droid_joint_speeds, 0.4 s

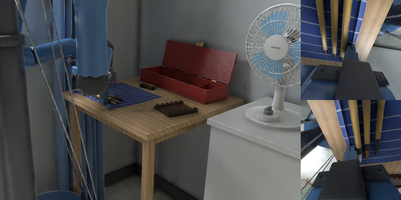R joints -48 -8 113 0 -105 -41, 281 9 773, 0 0 -100, 100 -2 0, 2. L joints -14 -23 125 0 -102 -77, 283 165 773, 0 0 -100, -100 2 0, 2. Torso joints 651. Base. Camera -483 -1065 1226, 66 68 -32, 73 -68 3

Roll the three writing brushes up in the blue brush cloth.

[-0.22, -0.13, 0.18, 0.00, -0.05, 0.22, 1.00, -0.09, -0.24, 0.20, 0.00, 0.04, 0.09, 0.94, 0.001, 0.001, 0.000, 0.000]
